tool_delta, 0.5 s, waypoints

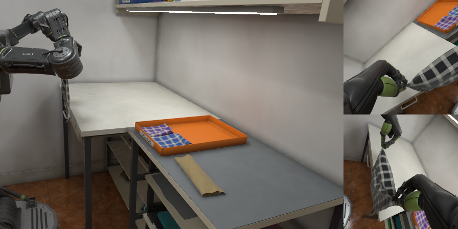R -447 222 1328, 1 100 -1, 27 0 96, 0, tips 14 40 125, 23 57 125, 4 52 127, -10 43 56, -22 42 51. L -545 239 1547, -1 100 0, -91 -1 -42, 0, tips 15 -42 125, 25 -51 126, 6 -47 123, -10 -43 56, -22 -42 51. Base. Camera 1318, 2 30 95, 100 -7 0

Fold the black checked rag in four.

R499501508501503500500t503523490i499489496m501488493r500500500l500500500 L500498508497500502501t502478491i496512495m499506497r500500500l500500500 B500500500
